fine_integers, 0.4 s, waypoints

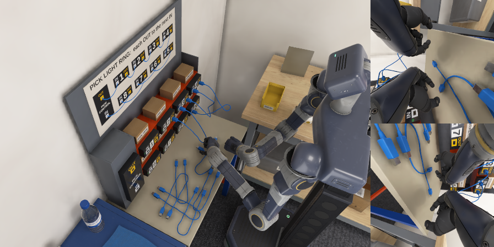R 366 -83 56, -1 -70 -71, 100 -2 0, 15, tips 15 26 124, 15 68 125, 6 44 74, -10 40 66, -21 39 60. L 503 2 51, 70 -9 -71, 13 99 0, 16, tips 15 -25 124, 15 -68 126, 7 -43 74, -10 -40 66, -21 -39 59. Base. Camera 193 839 1280, 30 -58 -76, -89 -46 1
36612,-8293,5572,17794,17503,-7279,1535,1498,2551,12447,1509,6813,12549,629,4357,7424,-972,4011,6596,-2112,3880,5957,50289,180,5139,1599,23592,-601,1578,1509,-2510,12440,1545,-6831,12572,656,-4346,7402,-993,-4010,6647,-2140,-3933,5920,0,0,0

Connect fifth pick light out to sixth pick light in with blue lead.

36690,-8314,5554,17774,17544,-7277,1492,1559,2571,12393,1513,6787,12509,642,4355,7476,-978,3946,6583,-2066,3857,5905,52328,-1979,4000,1571,23561,-659,1577,1527,-2502,12483,1535,-6860,12575,648,-4356,7343,-996,-4015,6663,-2071,-3954,5940,-9,-1,1
